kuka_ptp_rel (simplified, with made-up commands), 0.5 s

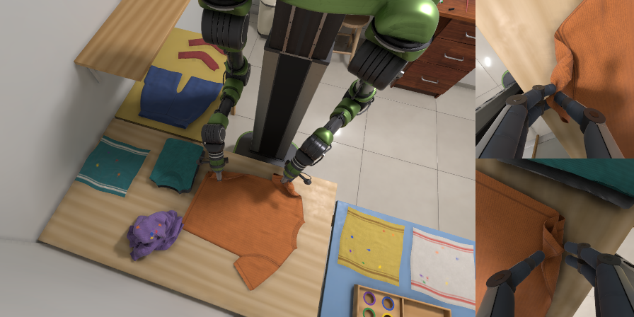R joints -2 -29 130 17 -65 155, 336 -183 49, -1 0 -100, -90 -43 0, 30, tips 0 -24 145, 12 23 146, -12 23 146. L joints -24 -36 137 6 -61 171, 280 121 67, 0 0 -100, 84 -54 0, 0, tips 0 6 146, 12 -6 148, -12 -5 147. Torso joints 587. Base. Camera 685 5 1081, -39 -11 -91, -31 95 1

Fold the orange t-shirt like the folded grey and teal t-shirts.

R: PTP_REL {A1 0.03, A2 -0.53, A3 -1.17, A4 0.27, A5 1.62, A6 -0.59}
R: GRIP(29.7)
L: GRIP(0.3)
